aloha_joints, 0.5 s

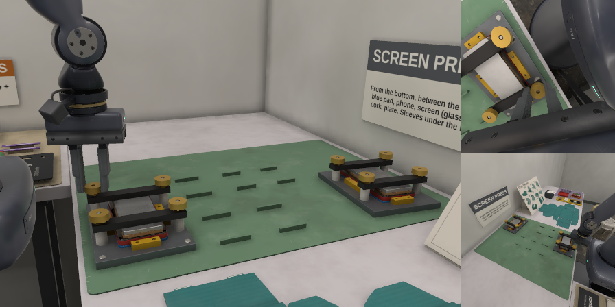R joints -5 20 135 0 24 110, 267 18 66, 0 0 -100, -97 26 0, 25. Torso joints 523. Base. Camera 236 -635 320, 37 88 -31, 92 -38 1
[-0.083, 0.354, 2.365, 0.001, 0.425, 1.916, 0.23, 0.523, 0.000, 0.000, 0.000]

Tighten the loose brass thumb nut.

[-0.080, 0.360, 2.364, 0.002, 0.419, 2.659, 0.37, 0.523, 0.000, 0.000, 0.000]
